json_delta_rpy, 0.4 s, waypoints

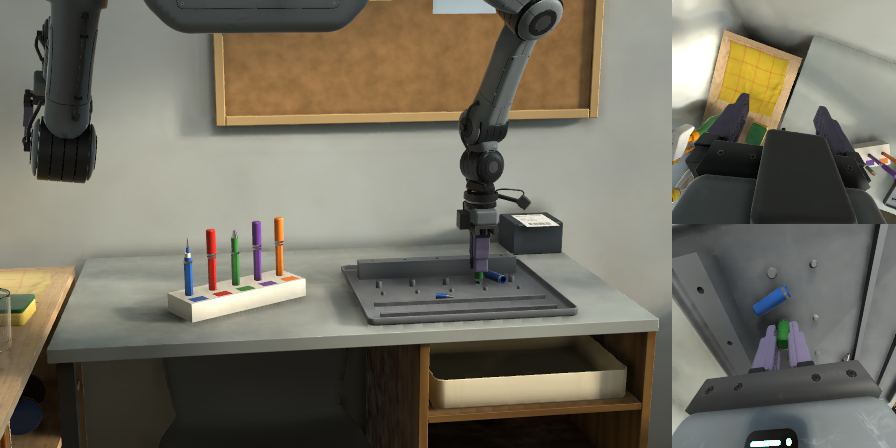R 394 -468 45, 0 0 -100, -100 0 0, 17. L 466 369 326, 40 19 -90, 17 -98 -13, 94. Base. Camera -1459 81 579, 96 -13 -23, -14 -99 0

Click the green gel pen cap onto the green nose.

{"right": {"position": {"x": -0.6, "y": 16.1, "z": 60.0}, "rotation": {"roll": 1.3, "pitch": 0.2, "yaw": 0.5}, "grip": 0.00}, "left": {"position": {"x": 0.1, "y": -0.5, "z": -0.1}, "rotation": {"roll": 0.1, "pitch": 0.0, "yaw": -0.1}}, "base": {"forward": 0.0, "left": 0.1, "turn_left": 0.0}}
